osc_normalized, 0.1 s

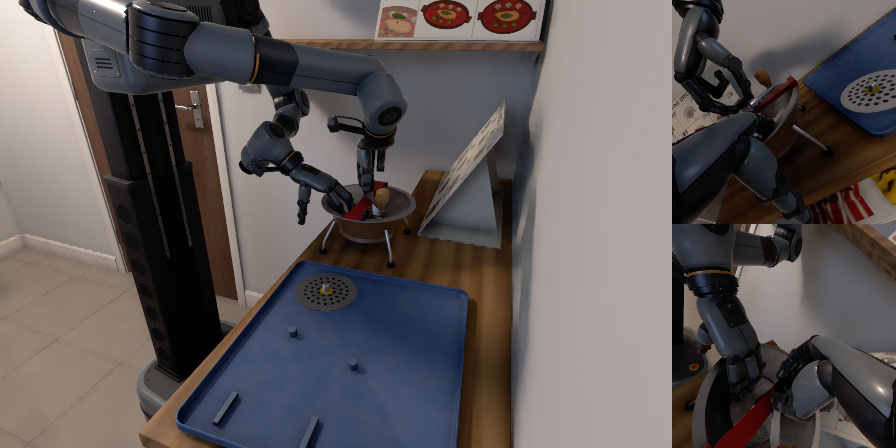R 530 94 150, -1 -1 -100, -51 86 0, 20, tips 18 29 123, 25 64 123, 6 68 124, -13 40 63. L 442 58 57, 17 4 -98, -95 -26 -17, 96, tips 17 13 122, 29 -106 123, 6 -107 124, -18 -107 121. Base. Camera 901 -637 467, -47 76 -45, 85 52 -1

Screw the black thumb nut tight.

[0.000, -0.003, -0.001, -0.004, 0.000, -0.229, 0.89, 0.000, 0.000, 0.000, 0.000, 0.000, 0.000, 0.000, 0.000, 0.000, 0.000, 0.000, 0.000, 0.000, 0.000, 0.000, 0.000, 0.000, 0.000, -1.00, 0.000, 0.000, 0.000, 0.000, 0.000, 0.000, 0.000, 0.000, 0.000, 0.000, 0.000, 0.000, 0.000, 0.000, 0.000]
